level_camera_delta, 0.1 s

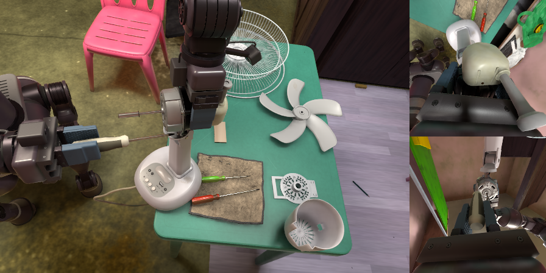R -152 410 220, 97 5 24, -25 20 95, 25. L 22 393 296, -4 97 -24, 25 -22 -94, 74. Camera 1447, 9 86 51, 99 -10 0

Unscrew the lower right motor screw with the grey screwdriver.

R500499496557503514475 L499498499500500502491
